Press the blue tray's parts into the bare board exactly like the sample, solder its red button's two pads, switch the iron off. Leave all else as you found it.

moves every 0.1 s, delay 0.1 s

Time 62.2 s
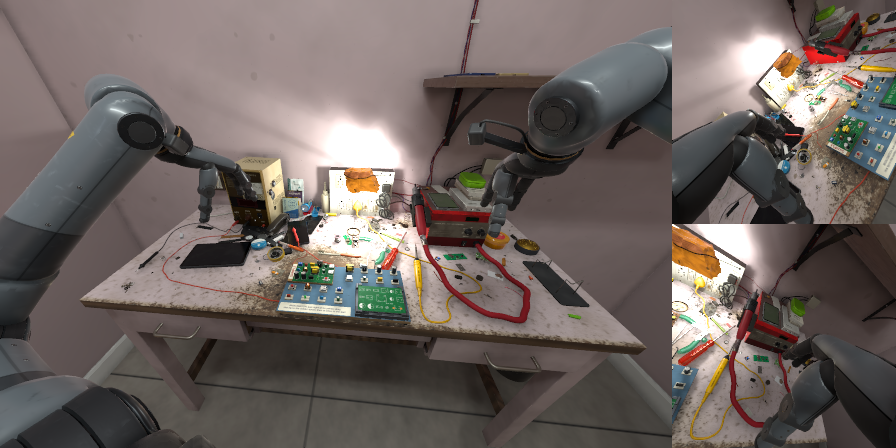C531 R575551344500600501548499588096t517487622i529606624m506607625r482607621e611537253 L444555361500600501451501413096t517513622i529394623m506393625r482393621e389567288 E529532

hold
B500500503
B500500509
B500500519
B500500529
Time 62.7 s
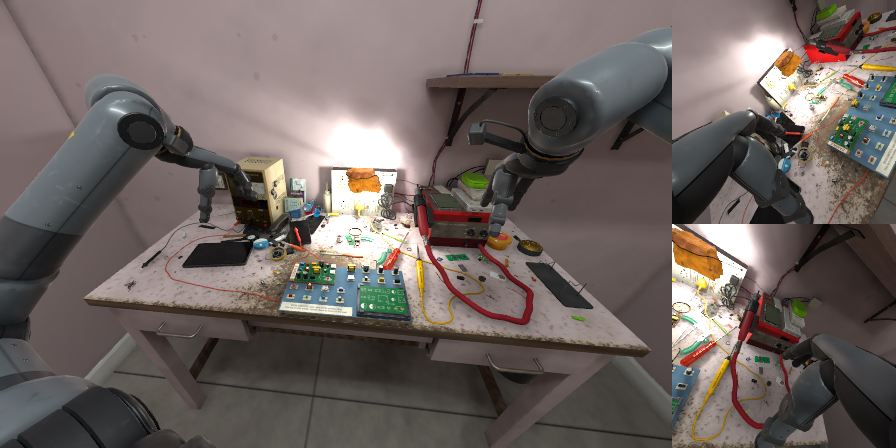C531 R575551344500600501548499588096t517487622i529606624m506607625r482607621e611537253 L444554361500600501451501413096t517513622i529394623m506393625r482393621e388567288 E529532

L498500500 B500500538
R498500501 B500500546
L499500499 B500500553
B500500559
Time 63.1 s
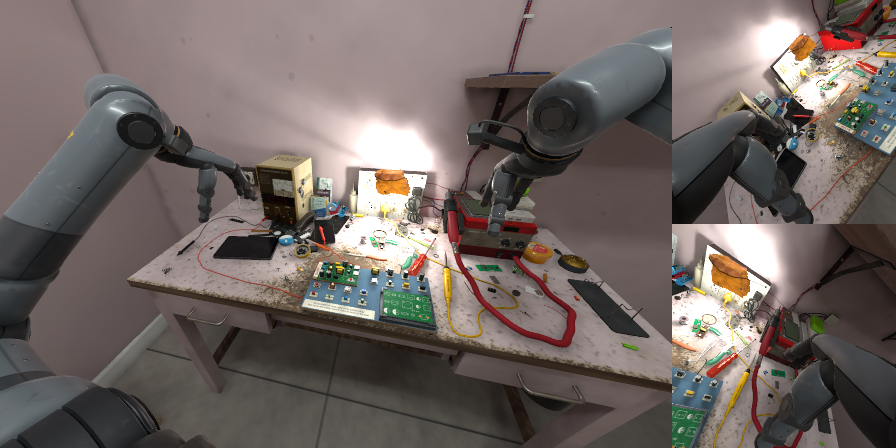C531 R574551344500600501548499588096t517487622i529606624m506607625r482607621e611537253 L444555361500600501451501413096t517513622i529394623m506393625r482393621e389567288 E529532

B500500564
B500500570
R499499500 L499500500 B500500575
B500500578
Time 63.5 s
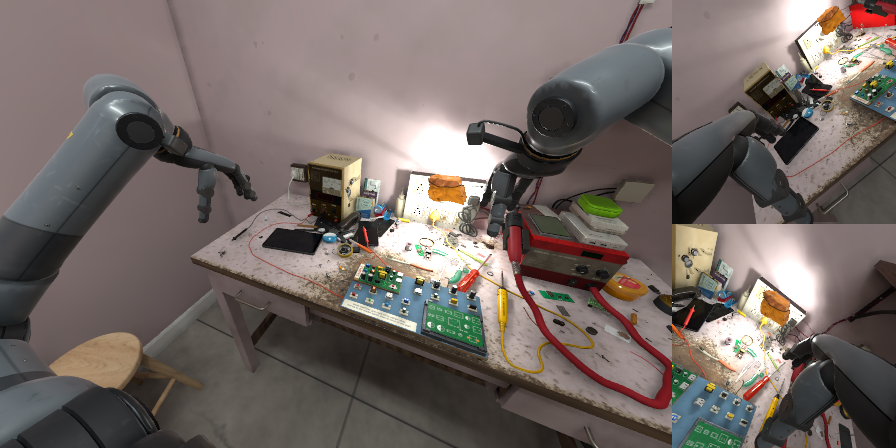C531 R574551344500600501548499588096t517487622i529606624m506607625r482607621e612537250 L444555361500600501451501413096t517513622i529394623m506393625r482393621e391567291 E529532

B500500580
B500500581
L500499499 B500500581
B500500580
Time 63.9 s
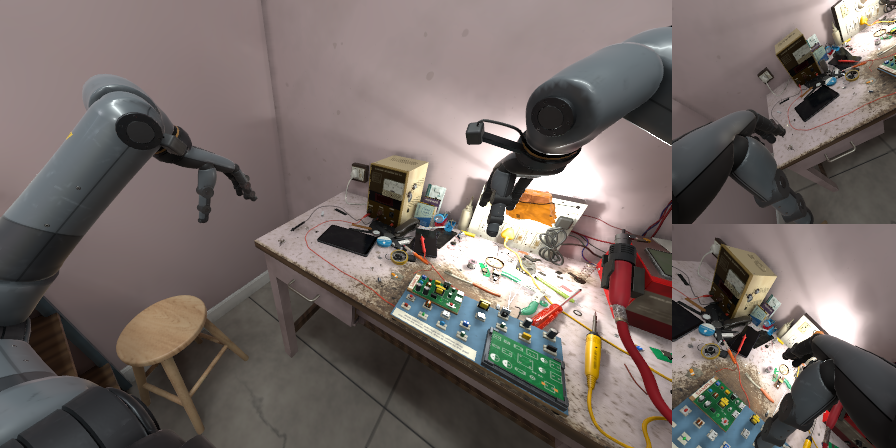C531 R574551344500600501548499588096t517487622i529606624m506607625r482607621e612537250 L443555361500600501451501413096t517513622i529394623m506393625r482393621e391567291 E529532

B500500578
B500500574
B500500569
B500500564
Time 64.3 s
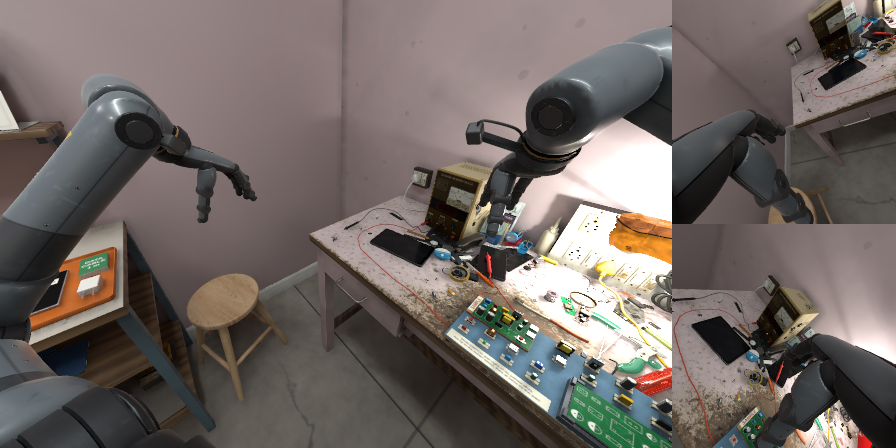C531 R574551344500600501548499588096t517487622i529606624m506607625r482607621e611537254 L443555361500600501451501413096t517513622i529394623m506393625r482393621e389567288 E529532

R501500499 B500500558
L501500500 B500500551
B500500543
B500500534
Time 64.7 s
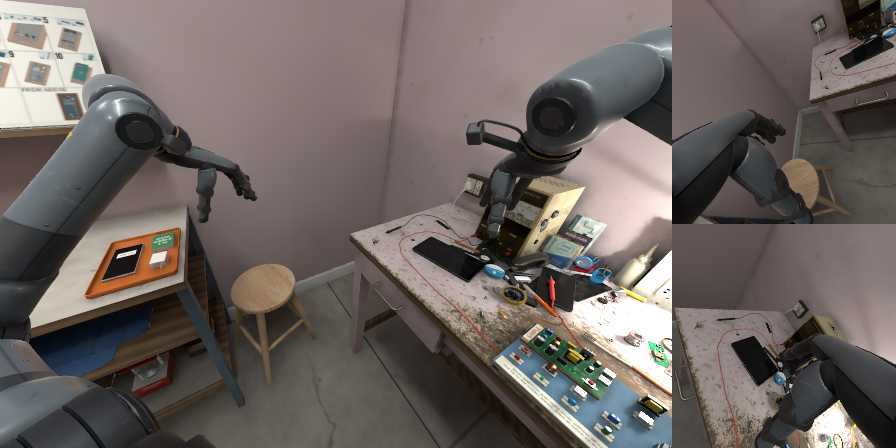C531 R574551344500600501548499588096t517487622i529606624m506607625r482607621e611537253 L444555361500600501451501413096t517513622i529394623m506393625r482393621e389567288 E529532

R501500499 L502499500 B500500526
B500500517
R502500499 L502500500 B500500508
B506500501
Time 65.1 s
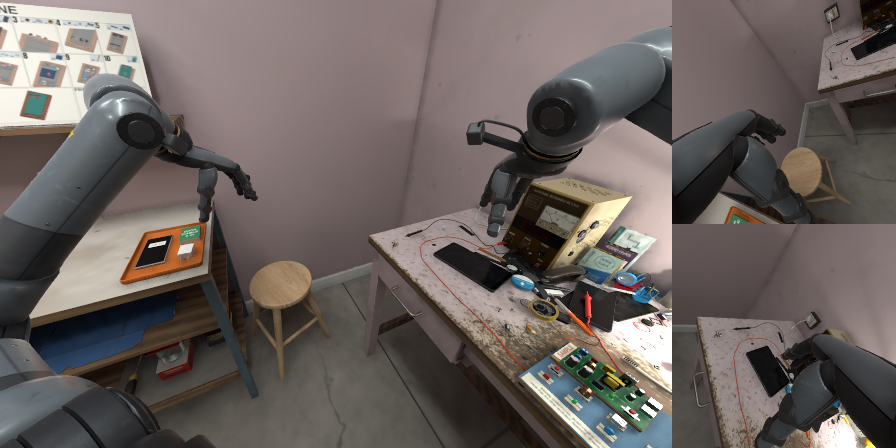C531 R575551344500600501548499588096t517487622i529606624m506607625r482607621e612537253 L444555361500600501451501413096t517513622i529394623m506393625r482393621e389567288 E529532

B518500499
B533500499
B546500499
B553500499
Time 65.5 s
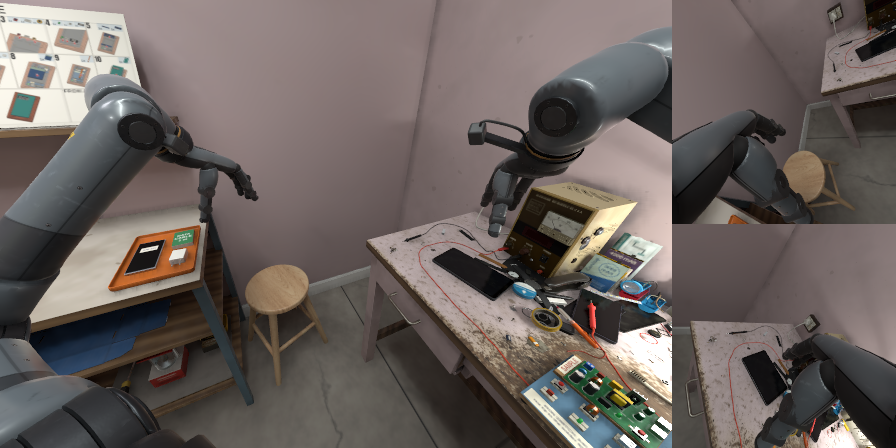C531 R575551344500600501548499588096t517487622i529606624m506607625r482607621e611537252 L444554361500600501451501413096t517513622i529394623m506393625r482393621e388567287 E529532

B553500500
B547500500
B536500500
B522500500
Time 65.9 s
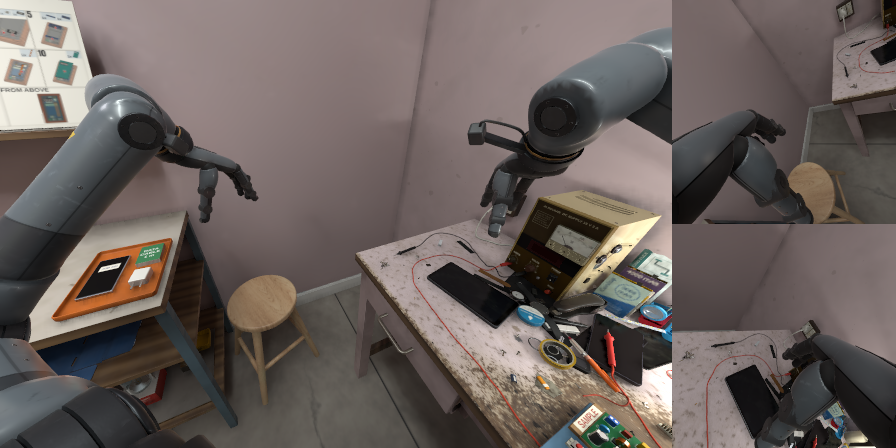C531 R575552344500600501548500588096t517487622i529606623m506607625r482607621e610537251 L444555361500600500451500413096t517513622i529394623m506393625r482393621e387567286 E529532

B507500499
B499500493
B499500482
B500500470
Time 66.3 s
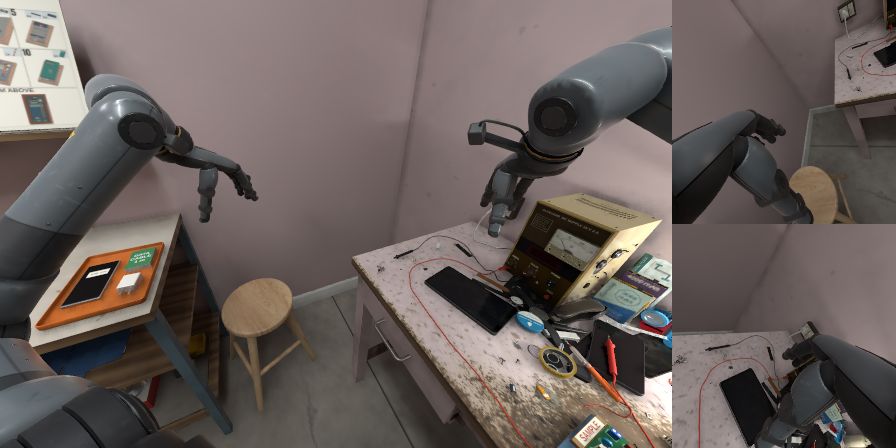C531 R575551344500600501548499588096t517487622i529606623m506607625r482607621e612537254 L444555361500600501451501413096t517513622i529394623m506393625r482393621e389567288 E529532

R504503502 B500500460
L503500501 B500500451
B500500444
R500498498 B500500438
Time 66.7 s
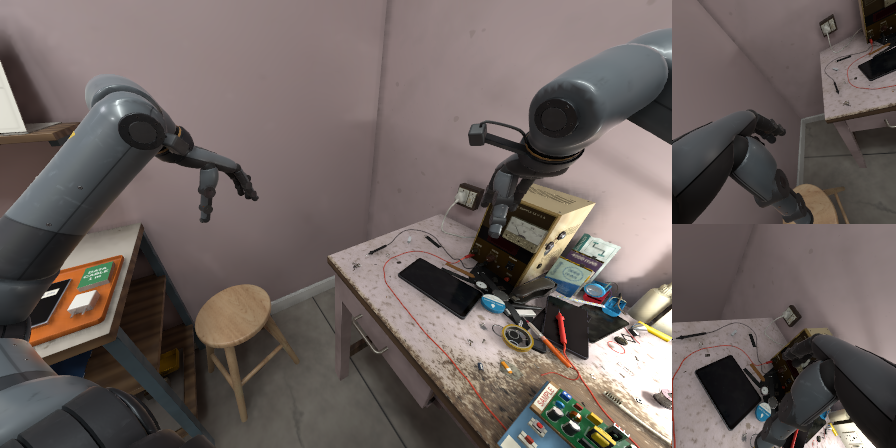C531 R575551344500600501548499588096t517487622i529606623m506607625r482607621e611537255 L444555361500600501451501413096t517513622i529394623m506393625r482393621e387567286 E529532

L501500500 B500500432
B500500427
R501500499 B500500423
B500500421
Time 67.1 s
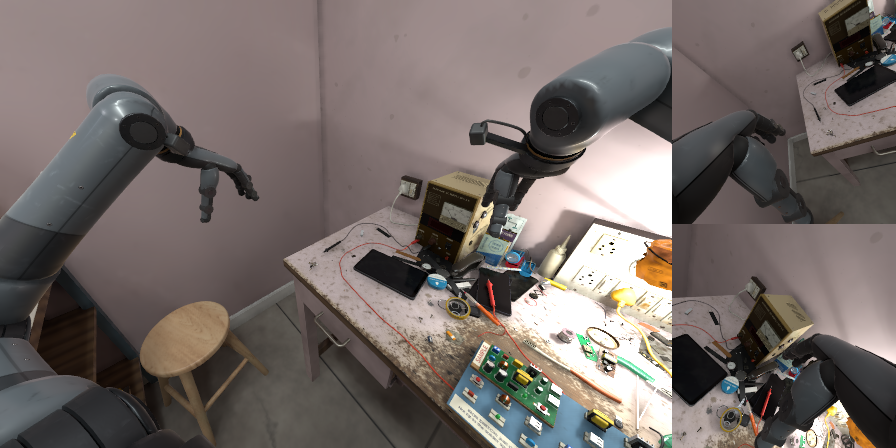C531 R575551344500600501548499588096t517487622i529606623m506607625r482607621e611537256 L444555361500600501451501413096t517513622i529394623m506393625r482393621e387567285 E529532

B500500421
B500500422
B500500424
B500500427
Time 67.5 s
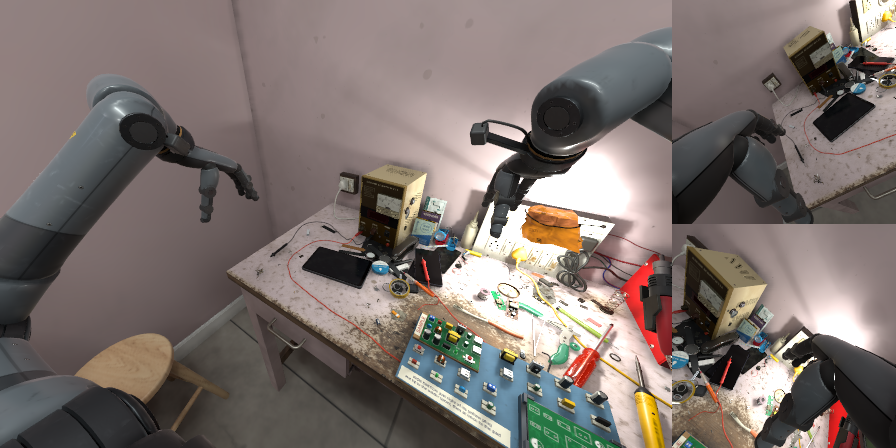C531 R575551343500600501548499588096t517487622i529606623m506607625r482607621e612537253 L444555361500600501451501413096t517513622i529394623m506393625r482393621e389567288 E529532

B500500432
B500500439
R499500500 B500500446
L499500500 B500500455
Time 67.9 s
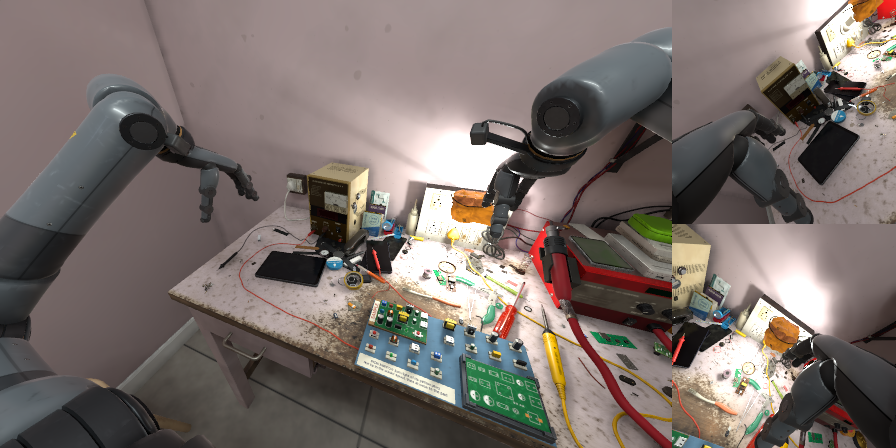C531 R575551343500600501548499588096t517487622i529606623m506607625r482607621e611537255 L444555361500600501451501413096t517513622i529394623m506393625r482393621e387567286 E529532

B500500464
R499500500 B500500474
L499500499 B500500484
R498499501 L498500499 B500500494
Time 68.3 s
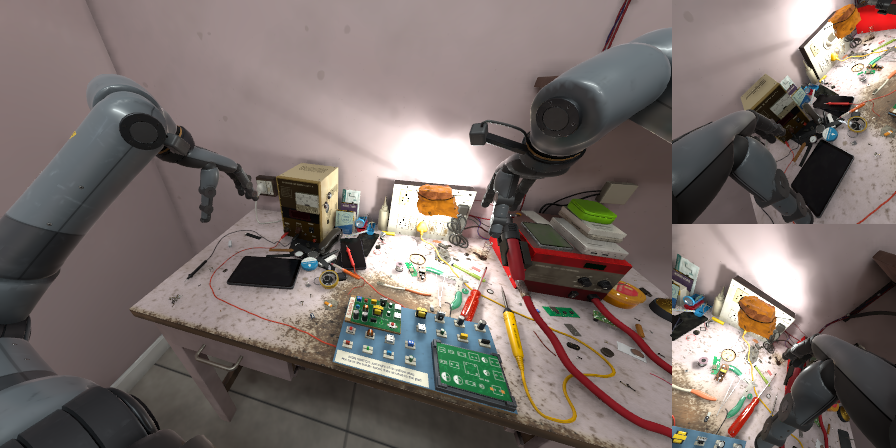C531 R575551344500600501548499588096t517487622i529606623m506607625r482607621e611537254 L444555361500600501451501413096t517513622i529394623m506393625r482393621e388567288 E529532

hold
hold
hold
hold
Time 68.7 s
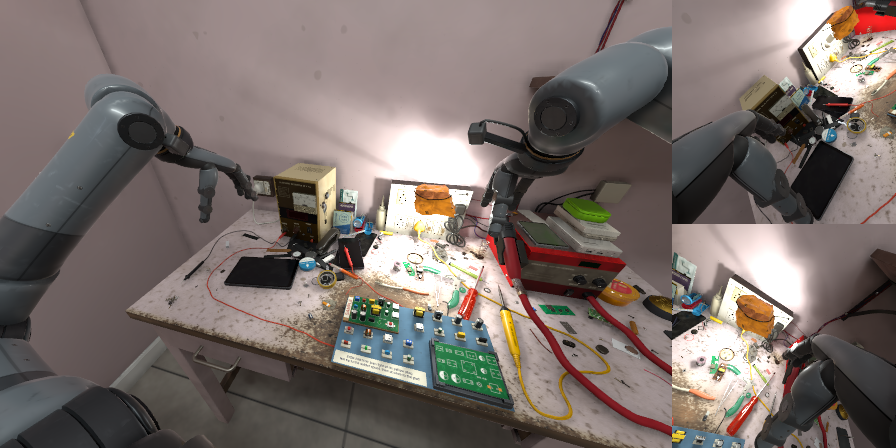C531 R575551344500600501548499588096t517487622i529606623m506607625r482607621e612537253 L444555361500600501451501413096t517513622i529394623m506393625r482393621e389567288 E529532

E498501
E481508
E452519
E421531
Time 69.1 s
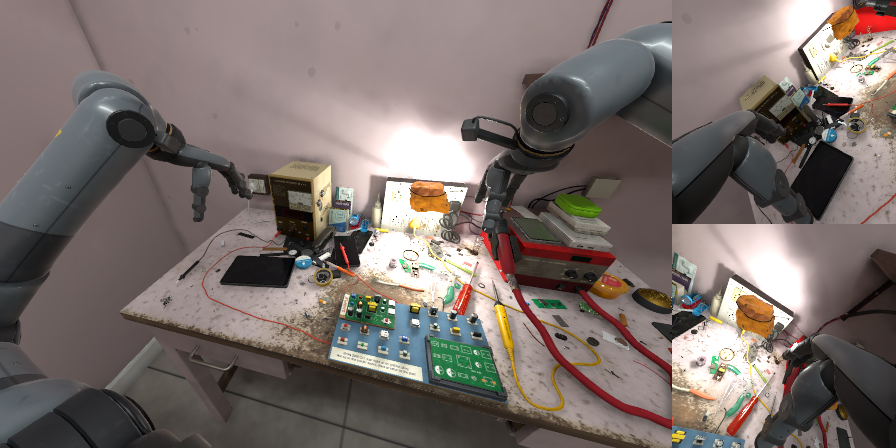C533 R566550349500600501541499591096t517487622i529606623m506607625r482607621e609536262 L434554357500600501458501409096t517513622i529394623m506393625r482393621e385566280 E524533

E405537
E410535
E436525
hold
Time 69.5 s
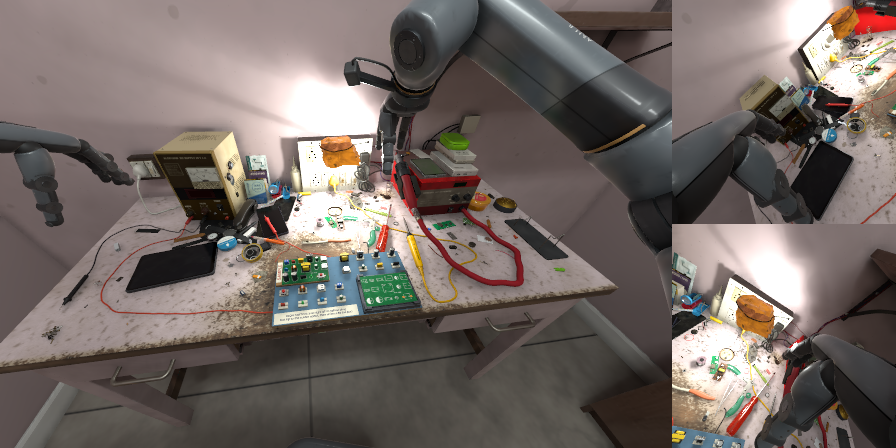C541 R521548365500600501507499600096t517487622i529606623m506607625r482607621e592533297 L395551327500600501492501400096t517513622i529394623m506393625r482393621e374564238 E504541

hold
hold
hold
hold
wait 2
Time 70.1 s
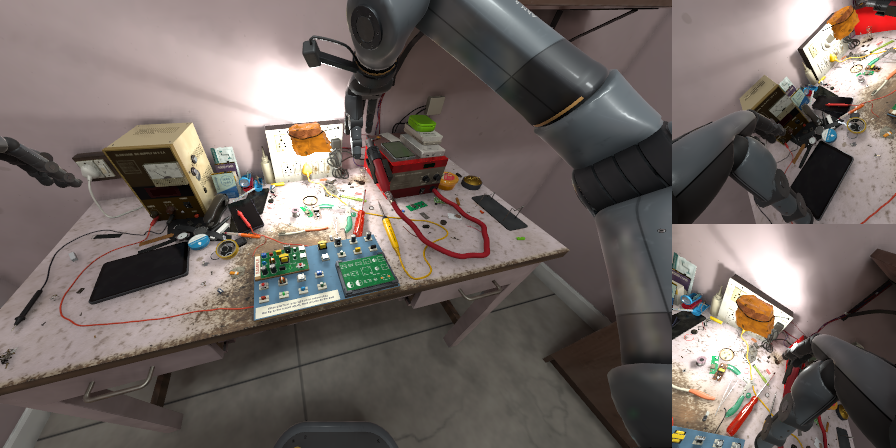C543 R510547366499600501499499600096t517487622i529606623m506607625r482607621e586533305 L388551319500600501499501400096t517513622i529394623m506393625r482393621e374563228 E500543

Rt509505502i500504498m500501500
Rt540529501i502515493m500511498r500505499
Rt559560486i503524486m500523494r499515494
Rt549584466i503530479m500537483r498523488
Rt508588453i503526477m500533480r497526484
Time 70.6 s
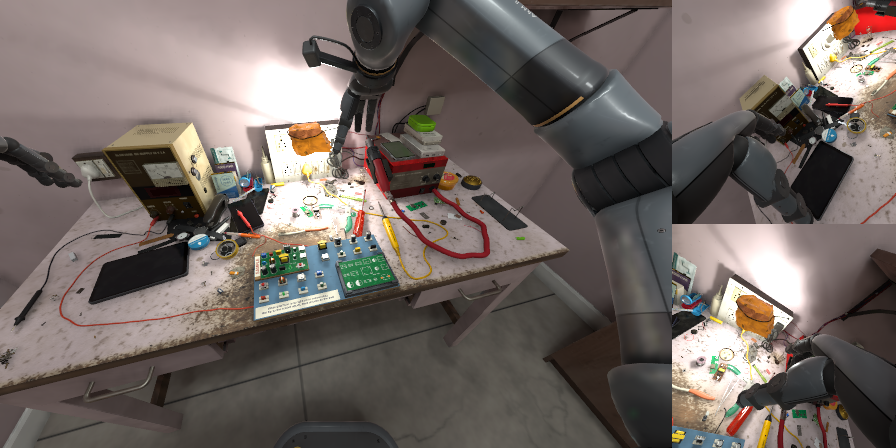C543 R510547366499600501499499600082t567525618i531622615m506624621r481616618e586533305 L388551319500600501499501400096t517513622i529394623m506393625r482393621e374563228 E500543

Rt485561464i502515485m500518488
Rt485528483m500507493
Rt491507497i500500499m500498501r500501498
Rt495495508i499496504m500465519r502484510
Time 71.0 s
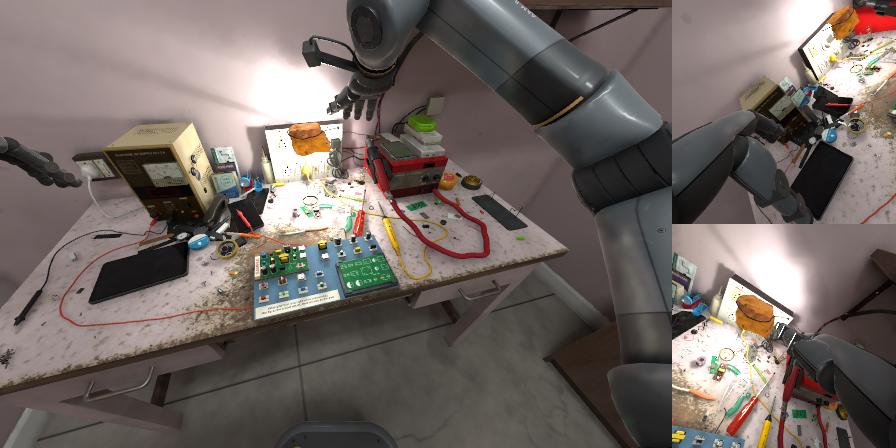C543 R510547366499600501499499600030t567598576i533639601m506649605r479638604e586533305 L388551319500600501499501400096t517513622i529394623m506393625r482393621e374563228 E500543

Rt486490514i498483513m500412510r506436515
Rt478483516i498480514m500397467r508405483
Rt476485511i498481511m500430444r506419450
Rt482489505i499489505m500475454r502461445
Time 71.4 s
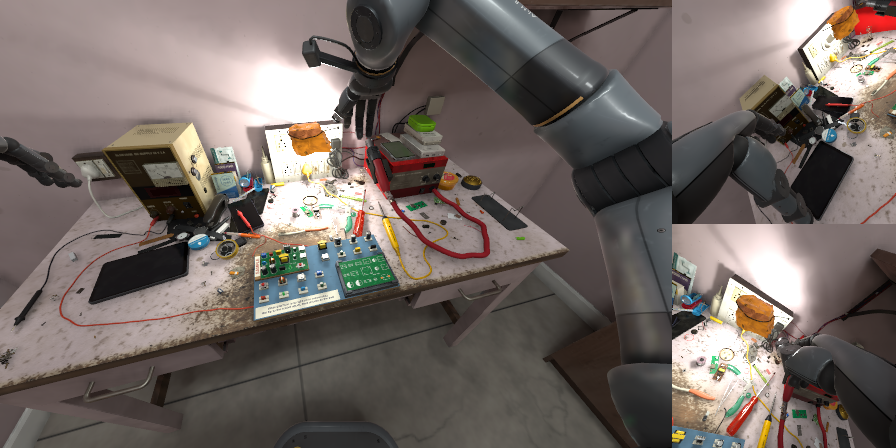C543 R510547366499600501499499600000t545584593i530615619m506542586r487543594e586533305 L388551319500600501499501400096t517513622i529394623m506393625r482393621e374563228 E500543

Rt491494501i500495501
Rt497496501i500496501m500500493r500500491
Rt499498501i500502498m500501494r500501494
R498506502502501502500i500504497 L497498504500498500500
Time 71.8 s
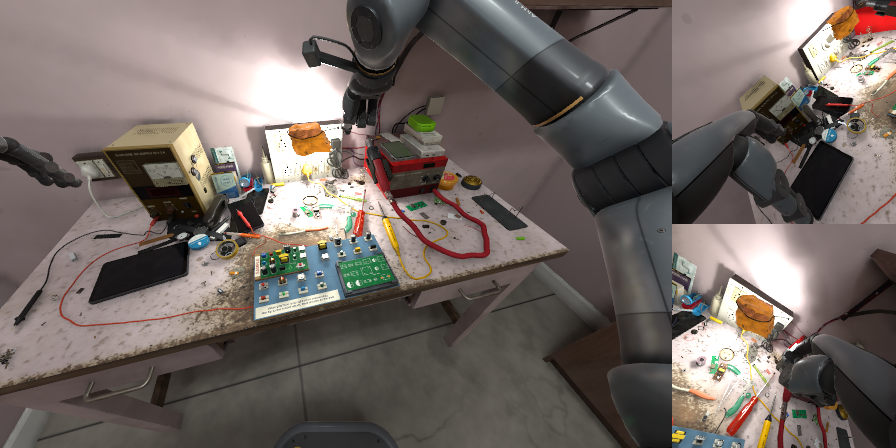C543 R510547366499600501499499600000t536577595i529605624m506540566r487537563e586533305 L388551319500600501499501400096t517513622i529394623m506393625r482393621e374563228 E500543

R495515506505502506500t499500499i501505497m500500498 L493497510500496500500
R492527511508503510500i501505497 L489494518500494500500
R488538516511505513500i500504497 L484492526500492500500
R486544518513506515500i500504497 L483492528500491500500
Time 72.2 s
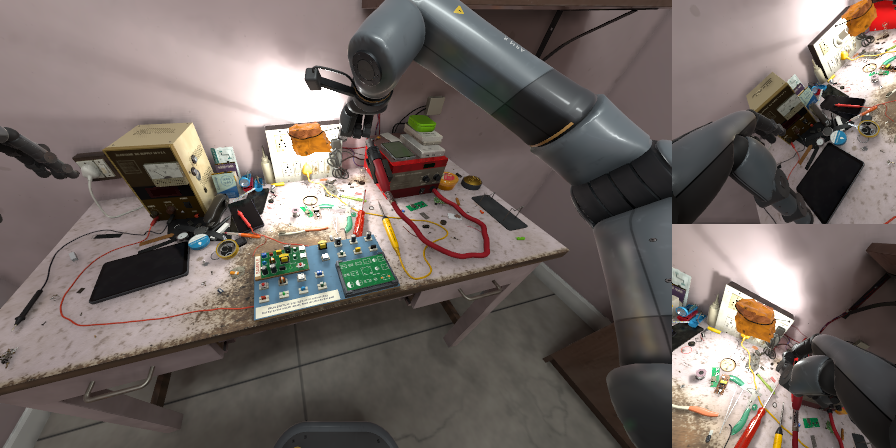C543 R506558371486598513506488599000t535577594i529606623m506541564r487537559e590540304 L382548326500600500509500400096t517513622i529394623m506393625r482393621e373556232 E500543

R486546518514506516500i500504497 L484492526500491500500
R486546518514506517500 L487493519500493500500
R485546518514505517500e502537498 L491495512500495501500
R484545518514505516500e496540499 L496498507
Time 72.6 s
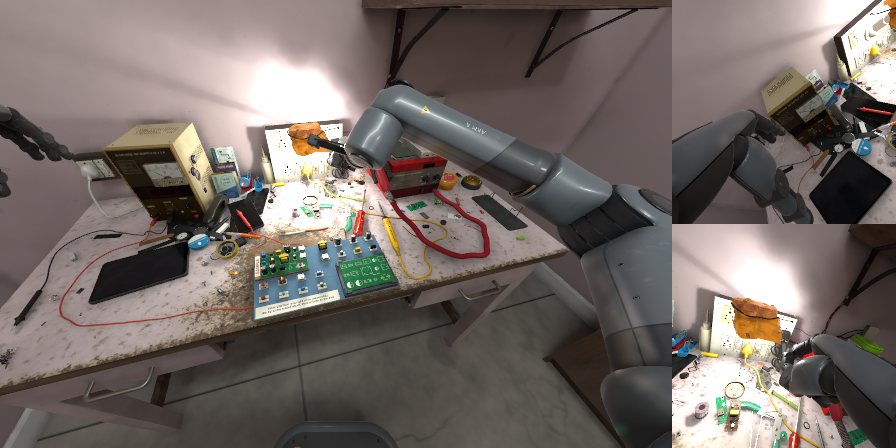C543 R499578380464587534519471594000t535577594i529606623m506541564r487537559e593555303 L377545335500600499519499402096t517513622i529394623m506393625r482393621e374546235 E500543

R484546519514506516500i500504497 L498499503501499500500
R487536518511505513500 L500500500
R490524515507503508500e489517502
R491516513504502505500e490492507 L500500499
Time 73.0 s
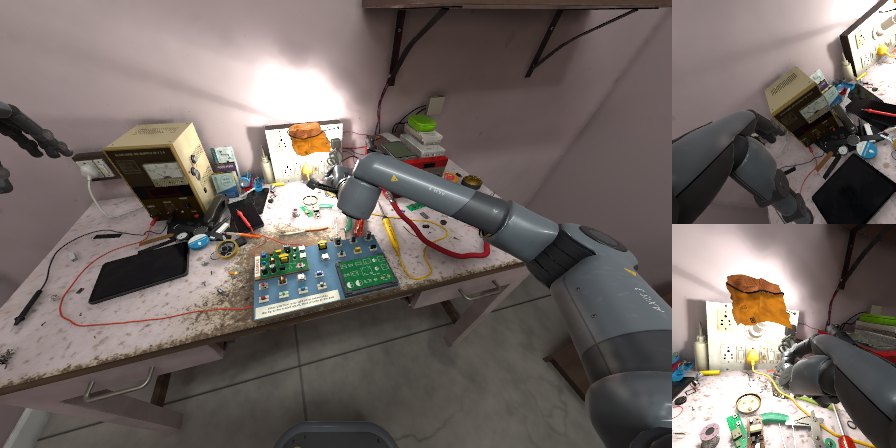C543 R493592388452574548531463588000t535577594i529606623m506541564r487537559e590567303 L376545336500600500520500402096t517513622i529394623m506393625r482393621e374546235 E500543

R491515512503501504500e487458514
R492514514504502504500e475436518
R493516525504503504500e457437517
R489520536503502503500e441457515
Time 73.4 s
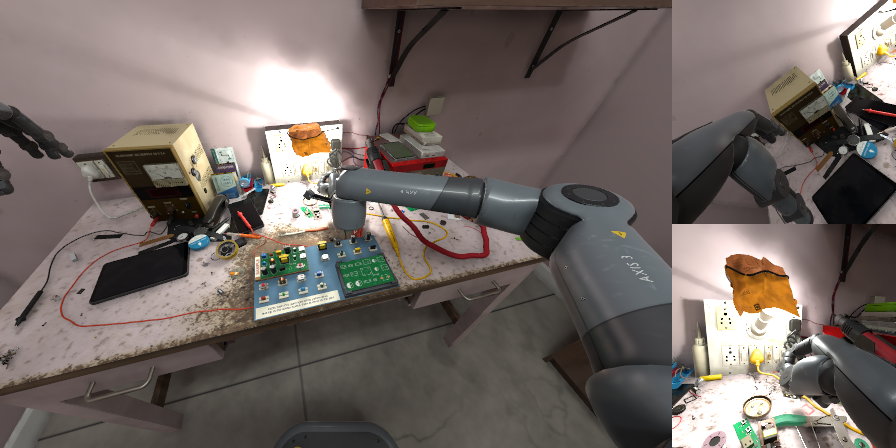C543 R488600394449567553535460585000t535577594i529606623m506541564r487537559e583553308 L376546335500600500520500402096t517513622i529394623m506393625r482393621e374547235 E500543

R488519541501502502500e446488510
R488515538e458510507
R491513527
R494508517
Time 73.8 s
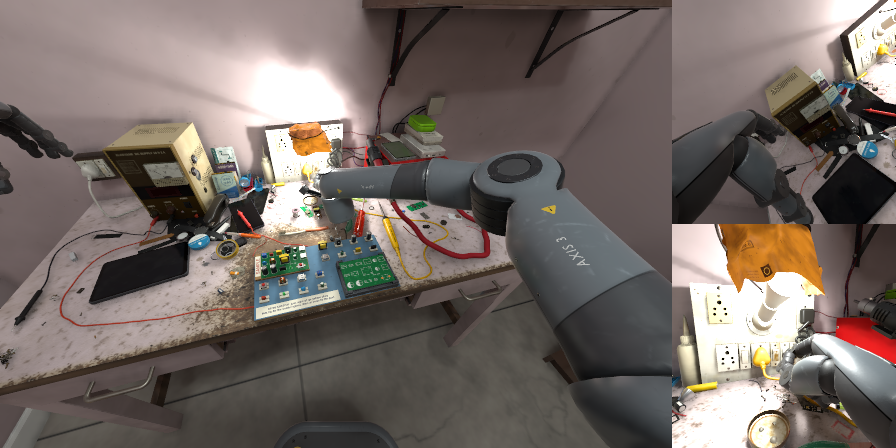C543 R483607412448565555537459584000t535577594i529606623m506541564r487537559e558546313 L376545335500600500520500402096t517513622i529394623m506393625r482393621e374546235 E500543

R497505508500500500500
hold
R500501500
hold
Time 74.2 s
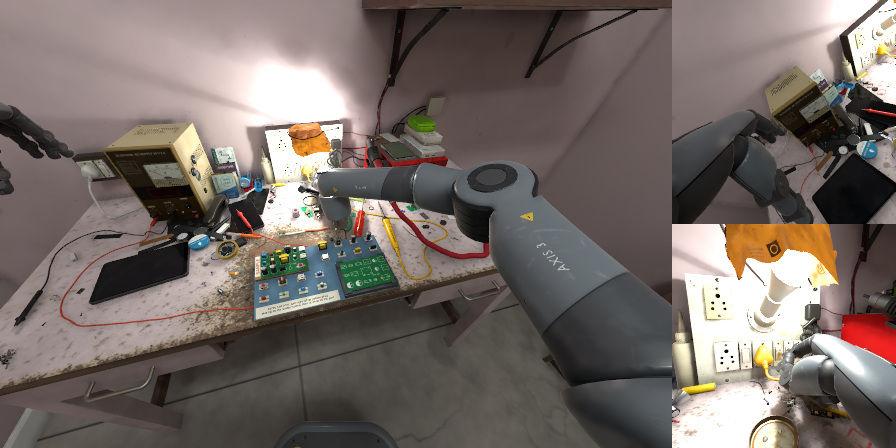C543 R482608414448565555537459584000t535577594i529606623m506541564r487537559e556548313 L376545335500600500520500402096t517513622i529394623m506393625r482393621e374546235 E500543

R500501500
R498501504
R496500509
R495499516
R495497521
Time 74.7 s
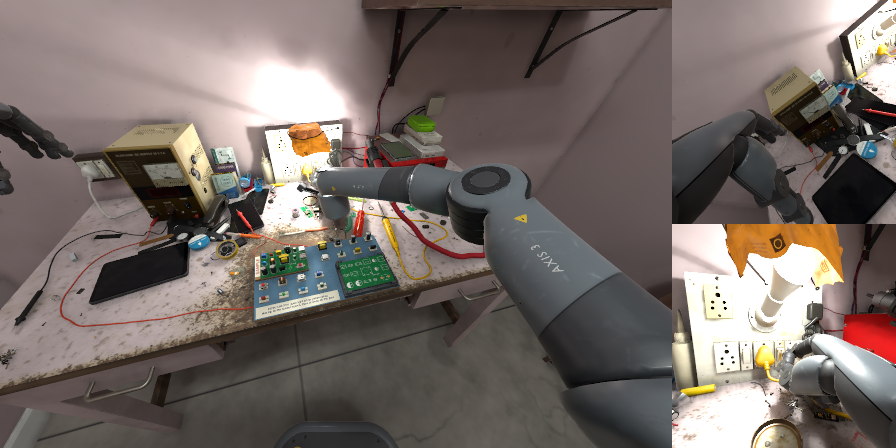C543 R480608417448565555537459584000t535577594i529606623m506541564r487537559e551550313 L376545335500600500520500402096t517513622i529394623m506393625r482393621e374546235 E500543

R497496516
R499497508i500504497
Ri500504497
Ri501506496
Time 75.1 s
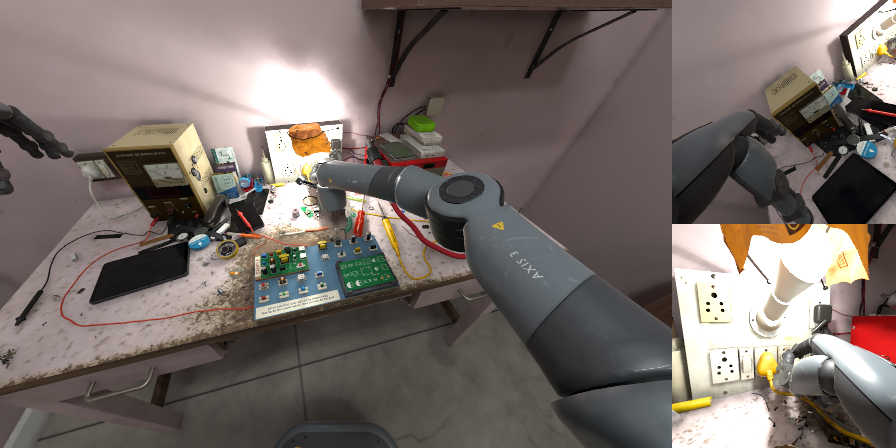C543 R479607423448565555537459583000t535577594i529605624m506541564r487537559e547552313 L376545336500600500520500402096t517513622i529394623m506393625r482393621e374546236 E500543

R499501502
R499501503i501507495
Ri501507495
Ri501506496
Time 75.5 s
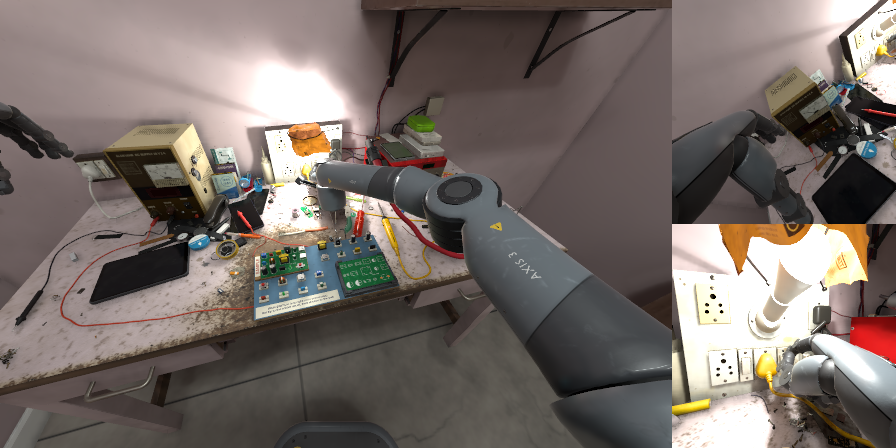C543 R479607423448565556537458583000t535577594i529605622m506541564r487537559e547552313 L376545336500600500520500402096t517513622i529394623m506393625r482393621e374546236 E500543

R500501501
R501500495i501507497
R503499488i501506499
R507497476i500500501
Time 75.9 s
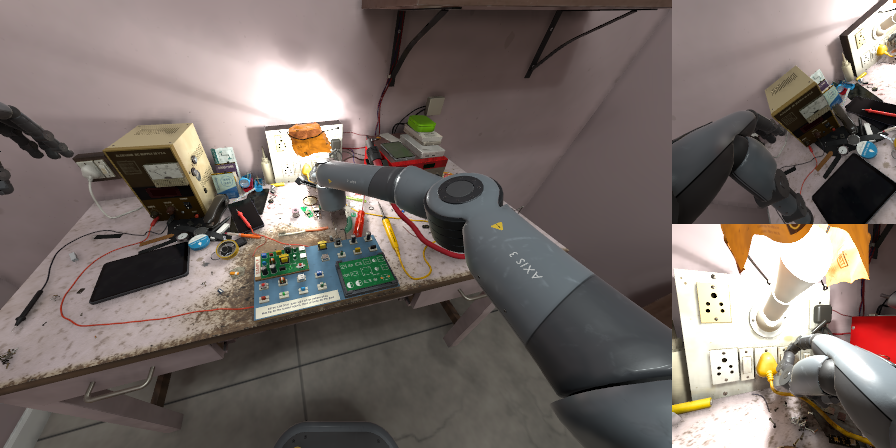C543 R480607422448565555537459583000t535577594i530610618m506541564r487537559e548552313 L376545335500600500520500402096t517513622i529394623m506393625r482393621e374546235 E500543

R511494464i500496503
R516491457 L501499500
R518488455499500499500i500498502
R515483455497499497500i500501501
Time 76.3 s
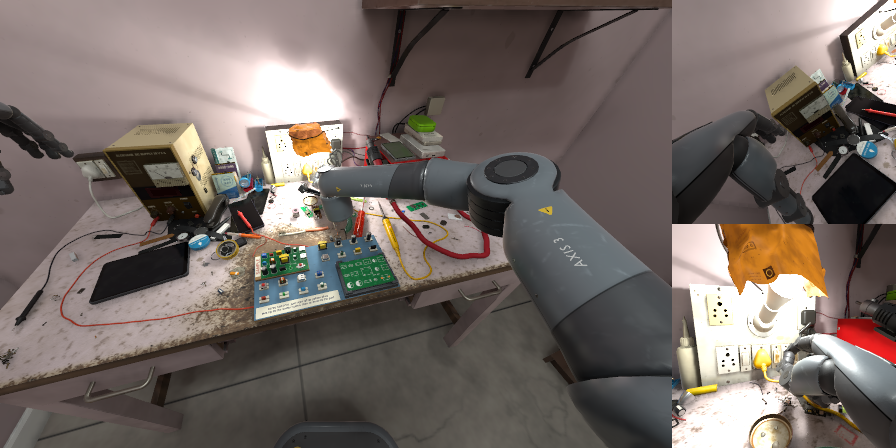C543 R484605408448565555537459583000t535577594i529609620m506541564r487537559e562544313 L376545336500600500520500402096t517513622i529394623m506393625r482393621e374546235 E500543

R509477455495497493500i500501500e524462488
R500472457491495489500e513454485 L500500499
R494468459488493485500e504452483
R491469464487492484500
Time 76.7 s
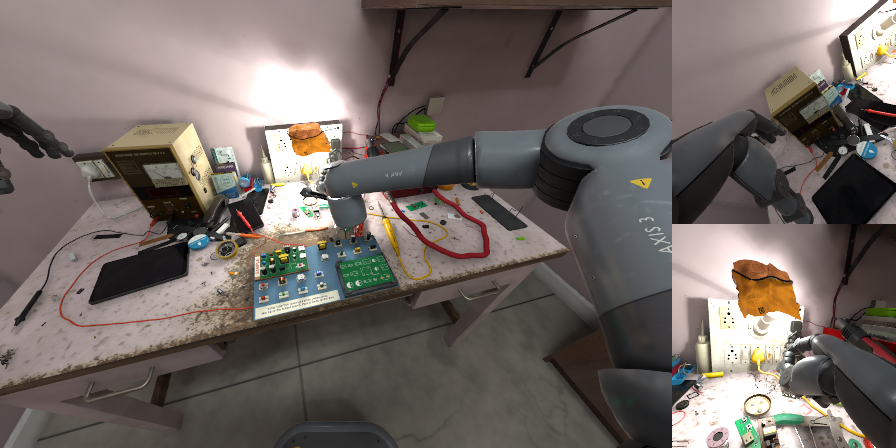C543 R488594386454576546528463589000t535577594i530610621m506541564r487537559e573522306 L376545336500600500520500402096t517513622i529394623m506393625r482393621e374546235 E500543

R491471469488493485500
R492477476490494489500
R495484484493496493500
R498492492496498496500
